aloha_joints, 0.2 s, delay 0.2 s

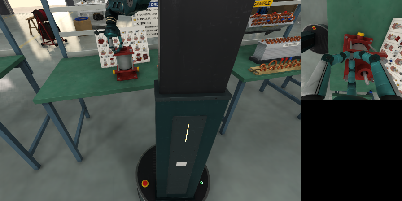R joints -40 51 36 30 -111 54, 440 362 990, 3 1 -100, 99 -16 3, 12, tips 0 -14 152, 12 7 152, -13 8 152. Torso joints 823. Base. Camera -538 124 1328, 79 2 -62, 0 -100 -3
[-0.691, 0.892, 0.631, 0.531, -1.942, 0.935, 0.08, 0.000, -0.014, 0.152, 0.012, 0.007, 0.152, -0.013, 0.008, 0.152, 0.823, 0.000, 0.000, 0.000]

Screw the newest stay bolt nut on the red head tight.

[-0.664, 0.668, 1.078, 0.674, -1.696, 1.669, 0.00, 0.000, -0.004, 0.147, 0.002, 0.001, 0.146, 0.000, 0.001, 0.145, 0.823, 0.000, 0.000, 0.000]
